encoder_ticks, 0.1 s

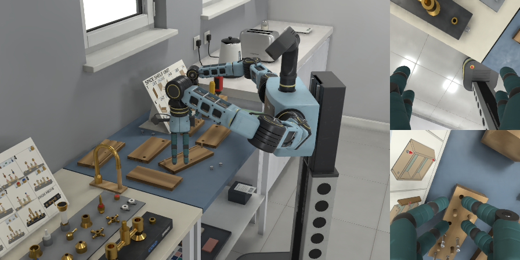R joints 98 88 -107 79 -88 81 -6, 399 -587 887, 0 1 -100, -100 7 0, 15, tips 19 -16 131, 19 16 131, -19 16 131, -19 -16 131. L joints 129 57 -105 86 -70 109 -60, 473 329 1146, 0 0 -100, 0 -100 0, 112, tips 19 66 131, 19 -66 131, -19 -66 131, -19 66 131. Torso joints 670. Base. Camera 470 1685 1869, -3 -90 -43, -100 4 0
3158,3054,835,2946,1051,2971,1981,15,19,-16,131,19,16,131,-19,16,131,-19,-16,131,3510,2692,852,3030,1250,3284,1367,112,19,66,131,19,-66,131,-19,-66,131,-19,66,131,670,0,0,2048

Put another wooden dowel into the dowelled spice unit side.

3154,3054,833,2944,1047,2965,1980,15,19,-16,131,19,16,131,-19,16,131,-19,-17,131,3510,2692,852,3030,1250,3284,1367,112,19,66,131,19,-66,131,-19,-66,131,-19,66,131,670,0,0,2048
